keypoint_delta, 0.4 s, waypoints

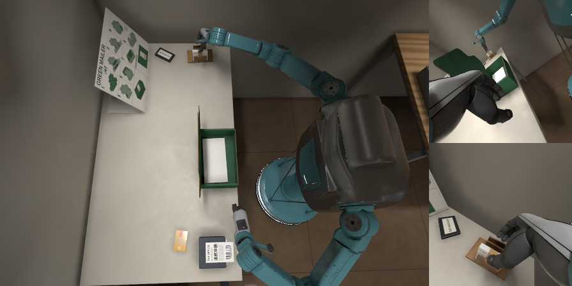R -45 1096 891, -34 94 -3, -8 0 100, 45, tips 15 17 124, 21 77 125, 4 77 125. L 128 1090 48, -3 99 16, 20 16 -97, 33, tips 15 -22 124, 21 -71 126, 4 -71 125. Base. Camera 1218, 3 95 32, 100 -3 0

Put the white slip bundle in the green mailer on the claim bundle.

R499537501499499512501500488t500507500i500494500m500494500 L500500501499499502501501494t500500500i500500500m500500499 B500500500
